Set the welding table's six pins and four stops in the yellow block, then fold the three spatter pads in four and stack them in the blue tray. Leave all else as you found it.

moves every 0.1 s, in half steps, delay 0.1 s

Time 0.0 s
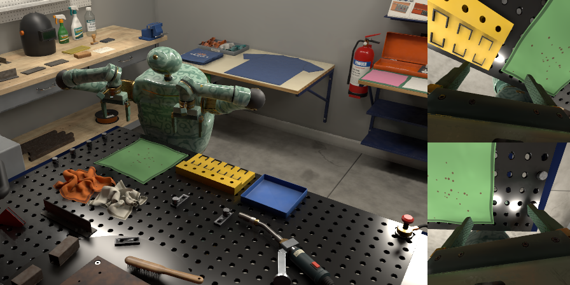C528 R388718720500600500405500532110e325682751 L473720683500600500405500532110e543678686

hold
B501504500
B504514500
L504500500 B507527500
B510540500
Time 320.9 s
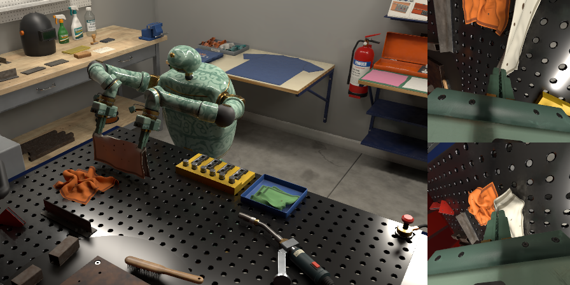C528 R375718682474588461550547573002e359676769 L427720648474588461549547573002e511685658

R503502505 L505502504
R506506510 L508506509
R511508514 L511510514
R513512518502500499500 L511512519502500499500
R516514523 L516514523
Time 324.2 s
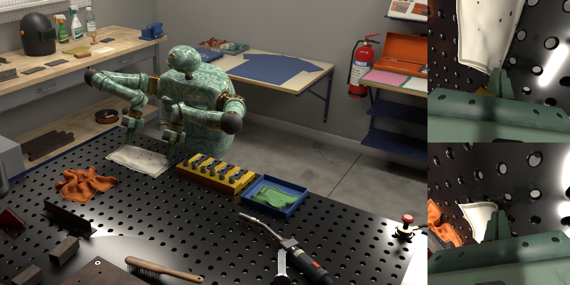C528 R399751718476591466551541576002e352688774 L451752683477591466551541576002e518692656

R506510510 L507510512e496512498
R503506505
R502500503
hold
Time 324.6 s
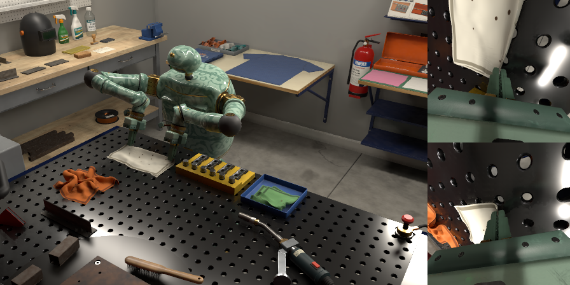C528 R401753720476591466551541576002e352689774 L452755686477591466551541576002e517694656

hold
R500498500499500498516 L500498500500500500516
hold
hold
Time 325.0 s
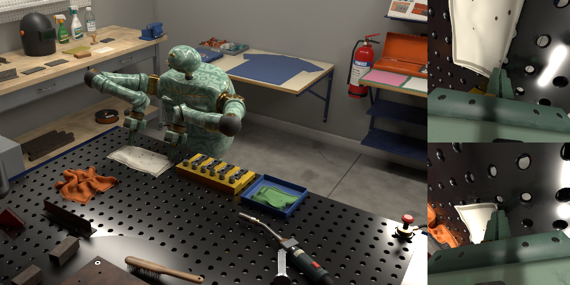C528 R401753720477591466551541576011e352689774 L452755686477591466551541576008e517694656

hold
R501498502 L502498503
R507494508502500499500 L507496508
R511486514 L511490514
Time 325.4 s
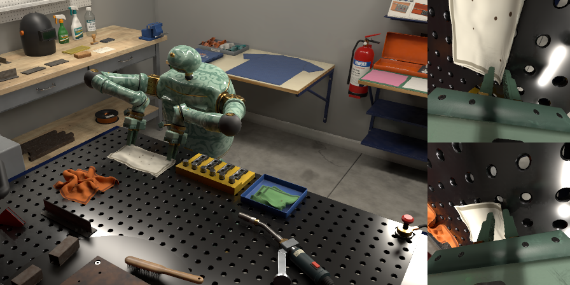C528 R401753720477591466551541576018e352689774 L453754686477591466551541576018e517694656

R513470518505500497500 L514476520503500498500
R511456522510500494500 L512464521507500496500
R504448514517500490500 L508456514513500490500
R497446502523498484512 L503450505520500486540
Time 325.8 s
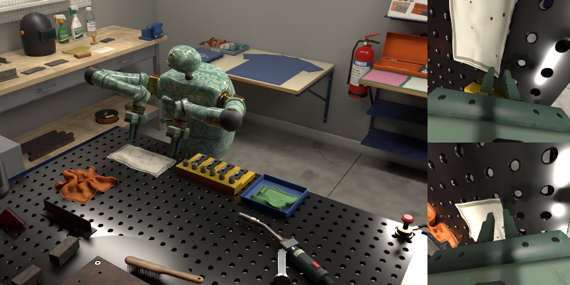C528 R403746724481594471552535578018e352686776 L455749689479593469552537577018e518689657

R484458493518490483500 L495454499522498487500
R472472489507480484500 L487464498519492489500
R462488488499474487500 L486476499512484493500
R458498488496472489500 L486486499508476498500
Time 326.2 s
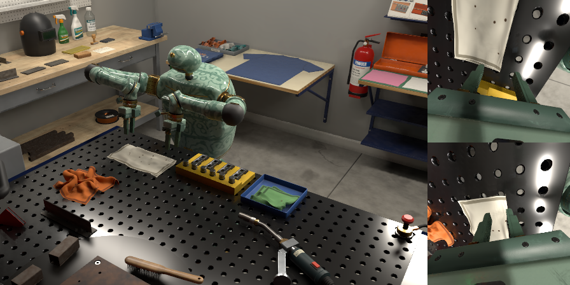C528 R399738722495598479547521586030e350685783 L454740689489598483551521583058e520683658

R457500486493470488500 L485492498505472501500
R457500486493468488500 L485494498505472501500
R456500489493470488500 L484494500504472500500
R456500489495470487500 L481494500504470500500
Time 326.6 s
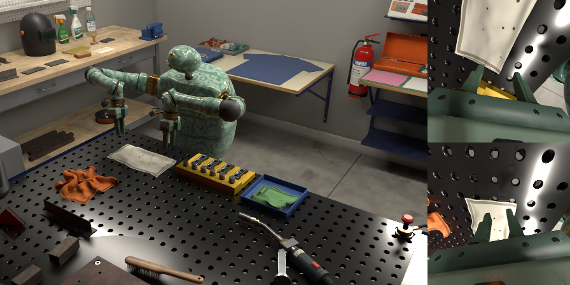C528 R390738720509597475529521593030e347690794 L450739689492599485533517593058e517680659

R456500489495468487500 L481494500504472500500
R458500488493468488500 L481496500505472501500
R458502488493470488500 L481496500505472501500
R456502489493470488514 L480496498504472500500
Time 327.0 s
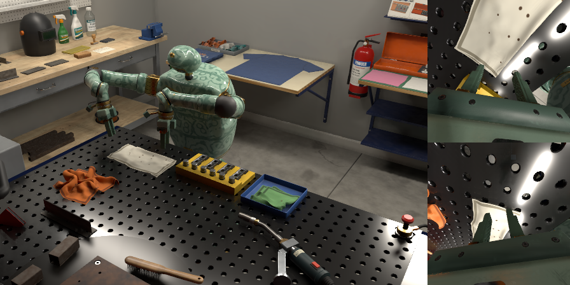C528 R380738717524594475509524597030e346695799 L446738689495599488512513598058e512677661

R460504487491472489500 L481496500504472500500
R465506484485472490500 L481494500505472501500
R471510482481474492500 L481494500505472501500
R473510481478476494500 L481496500505472501500
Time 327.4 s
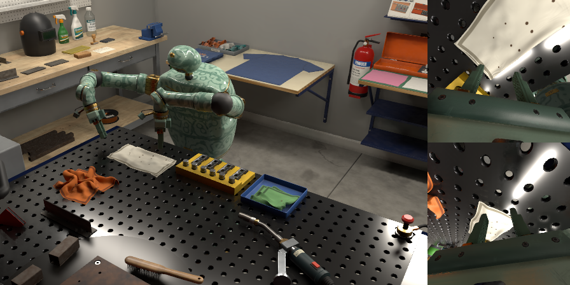C528 R372740714537589473490532594044e346698800 L442737688497600490491509599058e509674663

R474512483476478495500 L481496500504472500500
R475514482474478495500 L481494500504472500500
R475514482474476495500 L481494500505472501500e486500504
R475514482476476495500 L481496500505472501500
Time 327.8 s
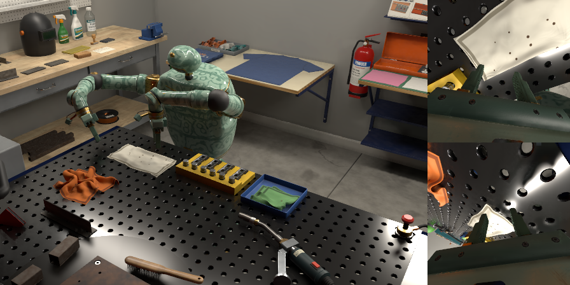C528 R366743709546581465477549584044e345702801 L437736688499600494471506595058e505672665

R476512479476478495500 L481496500505472501500
R477512481475478494500 L481496500504474500500
R479512485476478495500 L484496500504476500500
R480510486479482496500 L486496499504478500500
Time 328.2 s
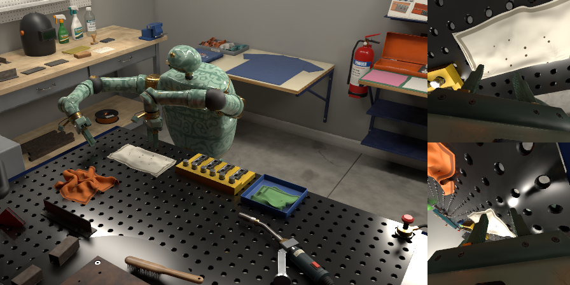C528 R361746705556573460466564569044e345707799 L433735687500600497452502588058e502672666

R488506488486486497500e501532483 L488496500503482501500
R491504493492492498500e503548486 L491496501503486501500
R495504499e503538498 L496498500
R498500501498500501500
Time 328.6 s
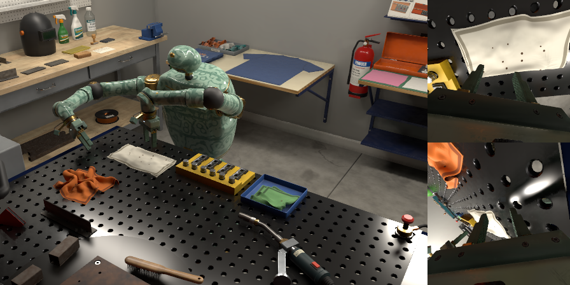C528 R358747703561567459462571559044e346713795 L431735687500600500441500581058e500671668

hold
hold
R500496500504502502500 L498502501500498500500
R500492500506506506500 L495506503500494500500
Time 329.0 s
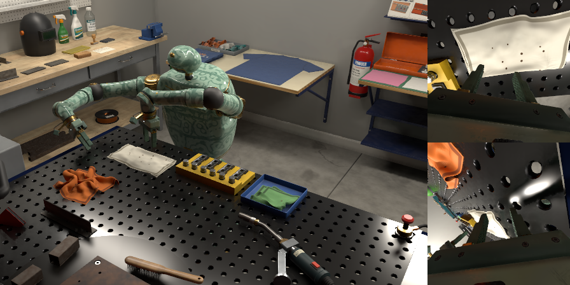C528 R358747703561568459461571559044e346715795 L431735687500600500441500581058e499671668

R501488502511510510500 L490510503500490500500
R499486503515512514500 L487512505500488500500
R498484501518514515500 L484514505498488501500
R498484501519514517500 L484516505499486503500
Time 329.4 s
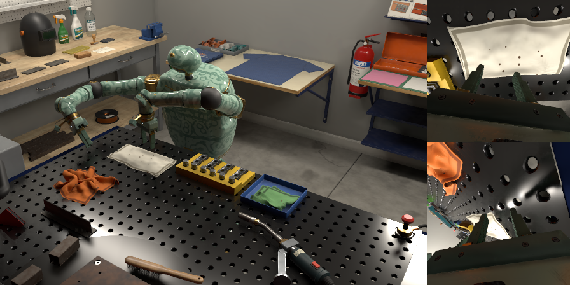C528 R358745703552576461461562568044e345712795 L428737688501600500435500576058e497671668

R498482501520514518500 L484518505501486502500
R499480503520516518500 L483518503500486500500
R499480503520516518500 L481518504500486500500
R499480503520514518500 L482516506500484500500
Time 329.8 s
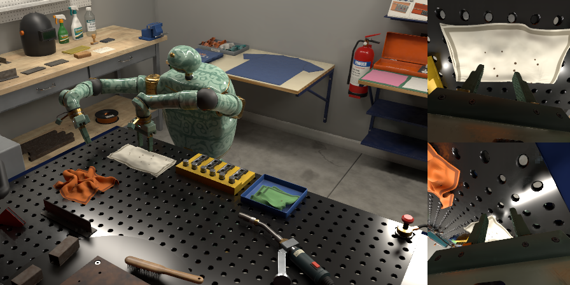C528 R357741703537587468462546581044e345707793 L424742688500600500428500569058e493672669

R499480503520514518500 L484516505500484500500
R499480503520516518500 L486518504498486501500
R499478503520516518500 L489520504499488503500
R499478503520516518500 L491522505501490502500
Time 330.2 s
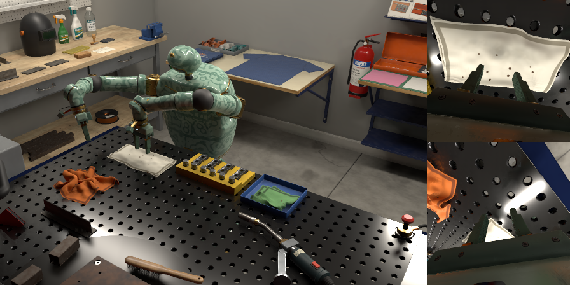C528 R357737704522595479467528590044e346700788 L421746689500600500420500561058e489674671

R499478503520514518500 L495526503500494500500
R499480503519514517500 L496526500500496500500
R500480504519514517500 L498524501
R500482504518512515500 L501520502500498500500
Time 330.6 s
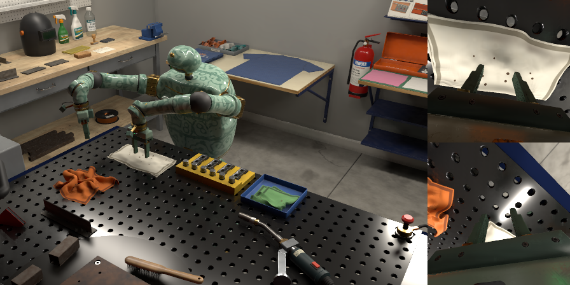C528 R356733705508599491475510596044e349693781 L419751690500600500418500557058e487676671

R500484504513510511500 L501516502
R499488503510506508500 L501510502500498500500
R499494503505504504500 L500506500
hold
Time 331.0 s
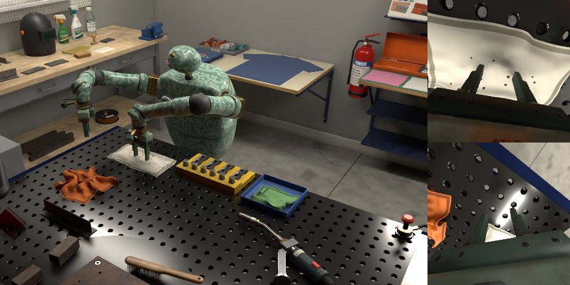C528 R356730705500600501481499598044e351688777 L419754690500600500417500556058e486678670

hold
L501498502
hold
L501498502
hold
R503500501
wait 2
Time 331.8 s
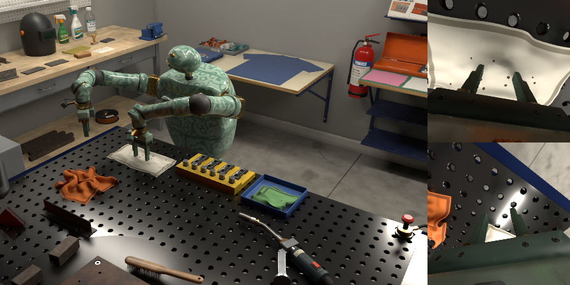C528 R356731705500600501482499598044e351688776 L419755690500600500417500556058e486679670

hold
L501500502
L501504502
L500506500
L500506500
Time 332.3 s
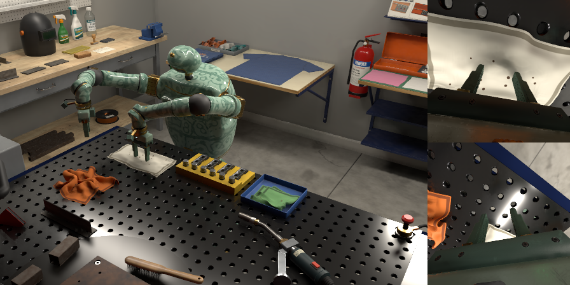C528 R357731705500600501482499598044e351688776 L419755690500600500417500556058e486679670

L501506502498500501485
hold
hold
R501498502 L500500500
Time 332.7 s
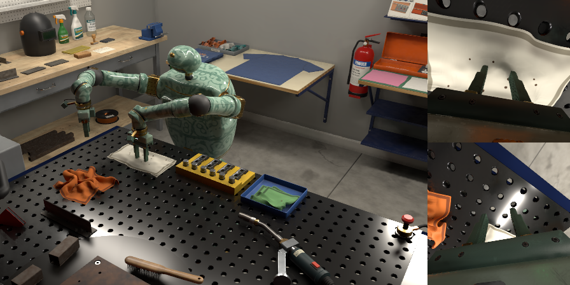C528 R357731705500600501482499598044e351688776 L419756690500600500417500556043e485679670

L500504500
L502506499
L503506501
L501508502
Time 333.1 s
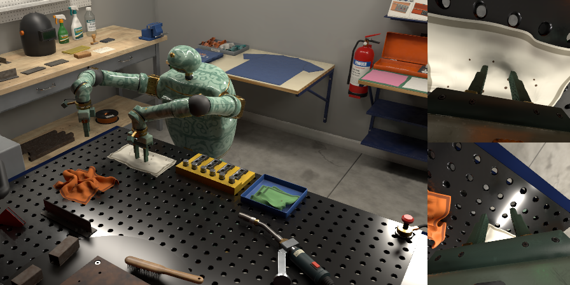C528 R357730705500600501482500598044e351688776 L419757690500600499417500556043e485680670

hold
hold
L502506499
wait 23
L501508502
hold
L502506499
hold
hold
hold
hold
hold
hold
hold
hold
hold
hold
L501508502
hold
L502506499
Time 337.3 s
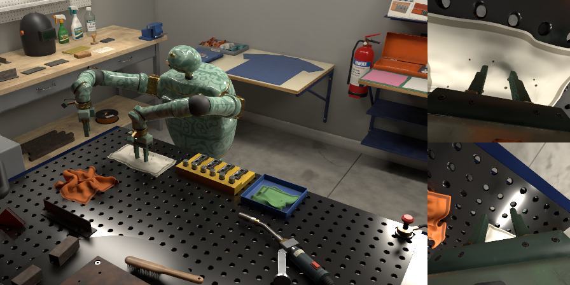C528 R357730705500600501482500598044e351688776 L419757690500600499417500556043e485680670

L500506500502500499490
L501506502502500499490
L503506501500500500494
hold
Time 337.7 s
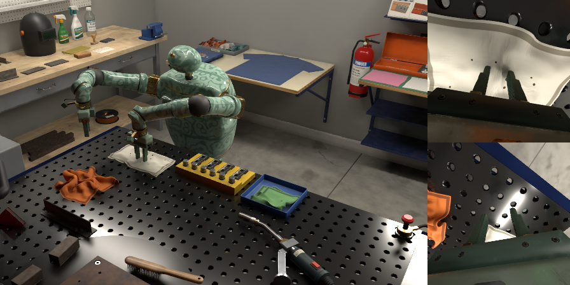C528 R357730705500600501482499598044e351688776 L419757690500600500417500556027e485680670

hold
hold
L501508502500500500490
L501506502500500500490
L501506502502500499494
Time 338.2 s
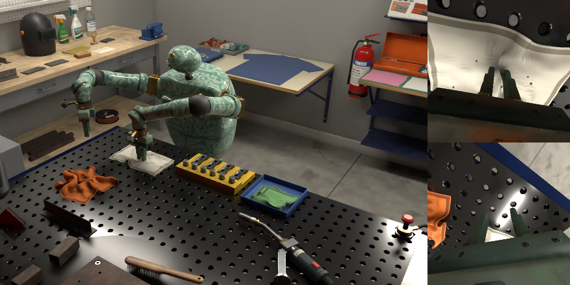C528 R357730705500600501482499598044e351688776 L419757690500600499417500556018e485680670

hold
hold
hold
L502508499500500500494
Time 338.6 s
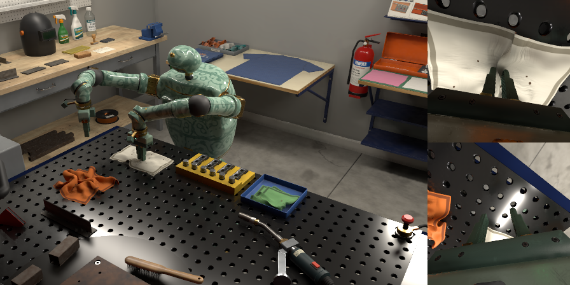C528 R357730705500600501482499598044e351688776 L419757690500600500417500556012e485680670

L502506499500500500494
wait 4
L502508499
hold
L502506499
hold
hold
hold
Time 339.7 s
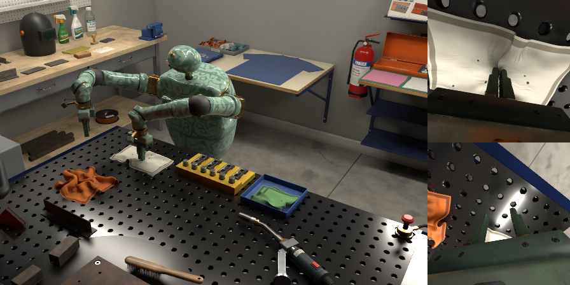C528 R357730705500600501482500598044e351688776 L419757690500600500417500556004e485680670

hold
L502508499
hold
L502506499
hold
hold
hold
hold
L502508499
hold
L502506499
hold
hold
hold
hold
hold
L502508499
hold
L502506499
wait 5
L502508499
hold
L502506499
hold
hold
hold
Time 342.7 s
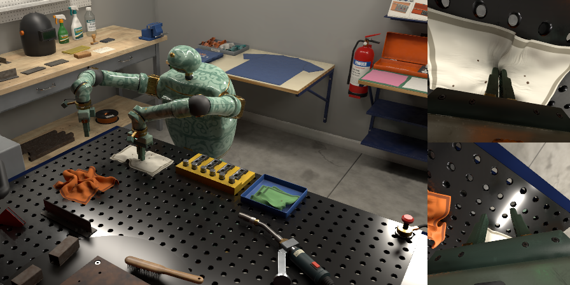C528 R357730705500600501482500598044e351688776 L419757690500600500417500556004e485680670

hold
hold
hold
L502508499
hold
L502506499
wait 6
L503498501
L503488501
L500474500500500500495
L501462502
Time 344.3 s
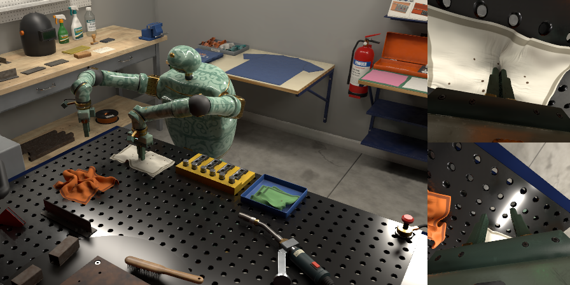C528 R357731705500600501482499598044e351688776 L419756690500600500417500556003e486679670

L501454502
L503450501
L504448500498502501500
L506448499
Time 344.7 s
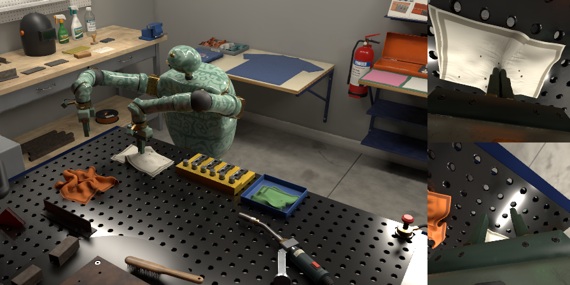C528 R357730705500600501482499598044e351688776 L420747690500600500417500556002e487674671

L506450499498500501500
L508450498498498501500
L510450497497500502500
L510450497497500502500
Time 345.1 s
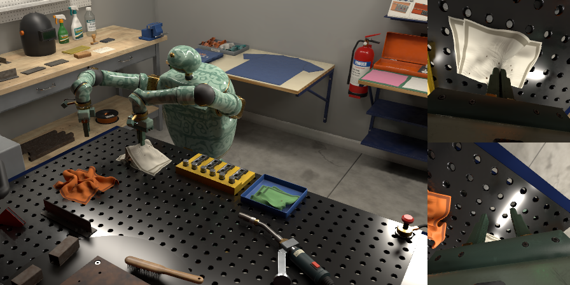C528 R357731705500600501482499598044e351688776 L421736689499600499417500556002e491668673

L510450497497500502500
L510450497497500502500
L510452497497500502500
L508458498
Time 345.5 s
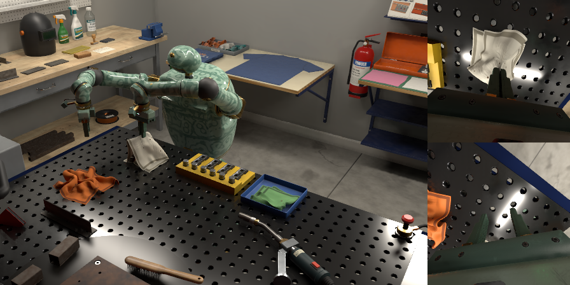C528 R357731705500600501482499598044e351688776 L423725688497600496417500556002e495663675

L505468497497500499500
L504478500
L503488501498500501500
hold
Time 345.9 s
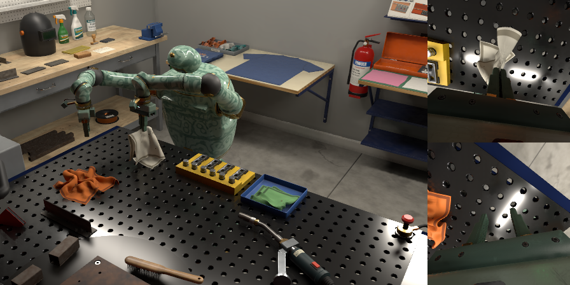C528 R357731705500600501482499598044e351688776 L424718688497600494417500556002e497659677

hold
hold
hold
hold
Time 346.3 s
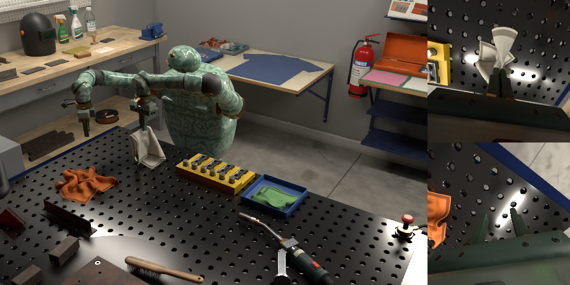C528 R357731705500600501482499598044e351688776 L424718688496600494417500556002e497659677

hold
hold
hold
hold
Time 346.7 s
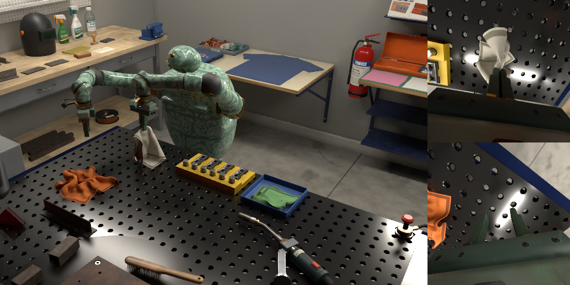C528 R357731705500600501482499598044e351688776 L424718688496600494417500556002e497659677

hold
hold
hold
hold
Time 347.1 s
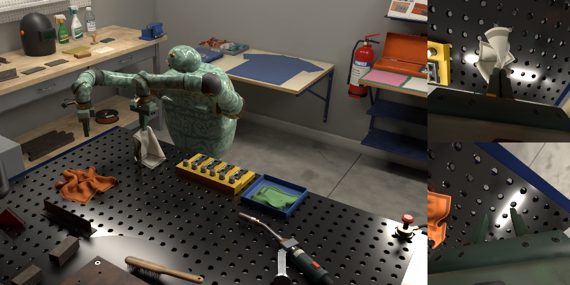C528 R357731705500600501482499598044e351688776 L424718688496600494417500556002e497659677

hold
hold
hold
hold
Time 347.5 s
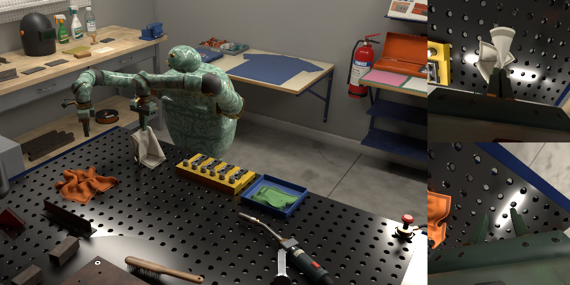C528 R357731705500600501482499598044e351688776 L424718688496600494417500556002e497659677

hold
hold
hold
hold
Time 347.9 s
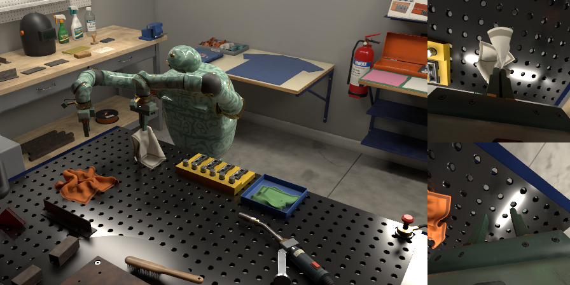C528 R357731705500600501482499598044e351688776 L424718688496600494417500556002e497659677

hold
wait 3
R503498501500500500512
R510500506498504497500
R521500511496508493500
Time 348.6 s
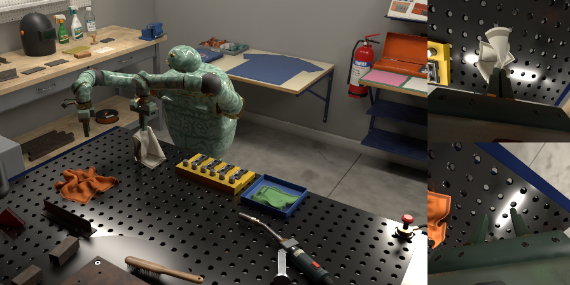C528 R357731705501600501482500598056e351688776 L424718688496600494417500556002e497659677

R533502516496512489500 L501498502
R544504518492516484500
R551506523492520479500
R555506526492522479500
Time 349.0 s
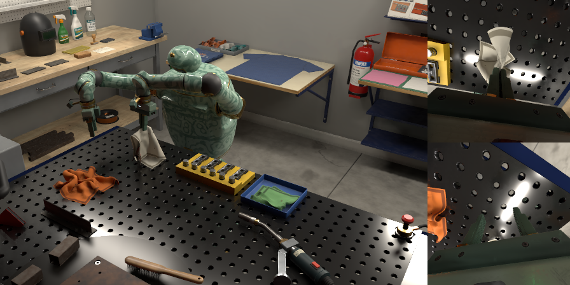C528 R364732709510599495493505600056e349691781 L424718687496600494417500556002e497659677

R558506526491524477500
R559506525491524477500
R558506523490524476500
R557506522490522476500
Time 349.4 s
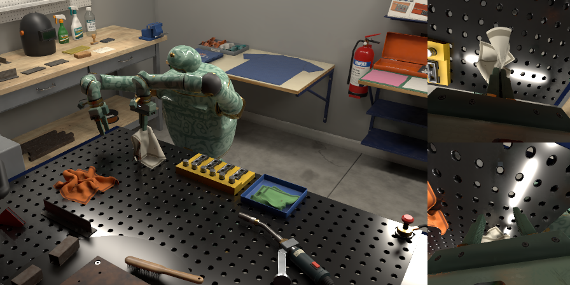C528 R376733714524596486511511599056e346698788 L424718688496600494417500556002e497659677

R556508520490522476500
R556510516492522475500
R553510510495520473500
R551512507497518472500
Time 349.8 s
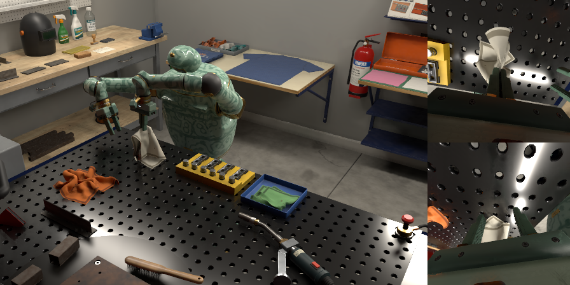C528 R388735717537589475529514595056e345706796 L424718688496600494417500556002e497659677

R549512504496516470500
R548512502494516471500
R547514500494516471500
R547514500496516470500
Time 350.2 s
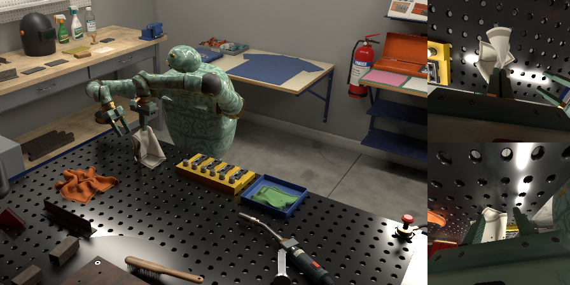C528 R398738718551579467544509590056e345712801 L424718688496600494417500556002e497659677

R542514500495516473500
R538510501496514477500
R531508500498510480500
R521506499499506487500
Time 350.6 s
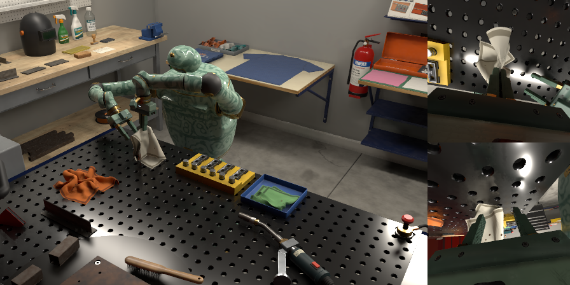C528 R407741718561568459554502584056e346718806 L424718688496600494417500556002e497659677

R512502500499504494500
R504498502499502498500
hold
hold
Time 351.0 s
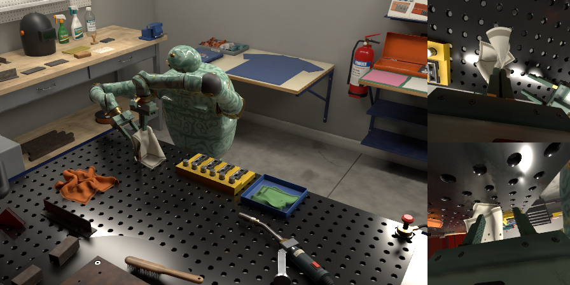C528 R409741718563565457556500583056e346720807 L424718688496600494417500556002e497659677

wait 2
R502500496500494500494
R506498490500488500500
R508496486500480500500
R508494481500476500500
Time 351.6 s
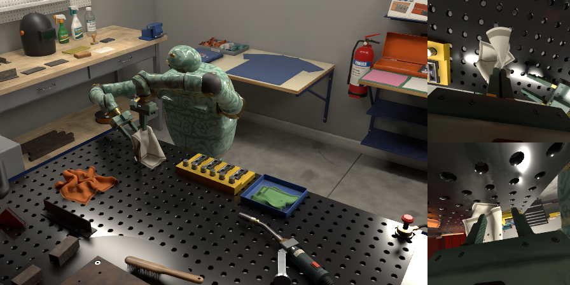C528 R409741717565565460553500585050e346720805 L424718688496600494417500556002e497659677

R510494478500472500500
R512494477500468500500
R511492475500468500500
R511492475500468500500
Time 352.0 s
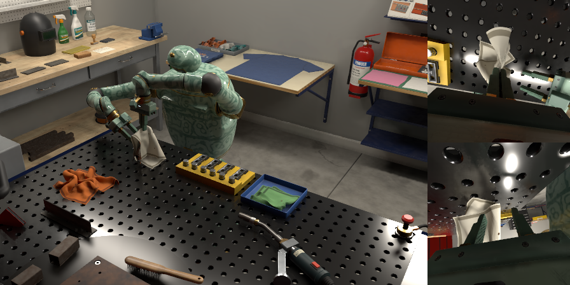C528 R411740712572564474534500594050e347721793 L424718688496600494417500556002e497659677

R510494478500468500500
R511496479498468501500
R515500482498470501500
R519504484500474500500
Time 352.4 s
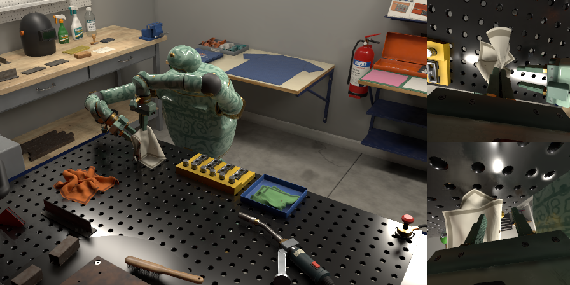C528 R413739707576564492510500599050e349720779 L424718688496600494417500556002e497659677

R526514489500486500500
R532520495
R532524499
R528522500500500500500
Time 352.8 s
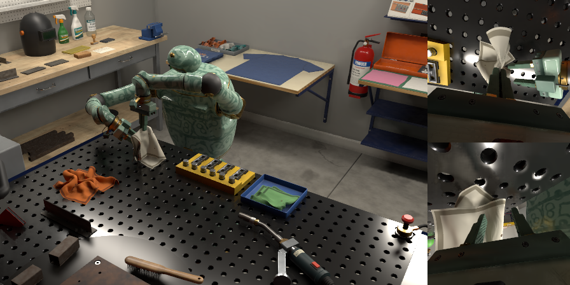C528 R418742704577564501498500600050e352721771 L424718688496600494417500556002e497659677

R522518501
R515512502
R508504502
hold
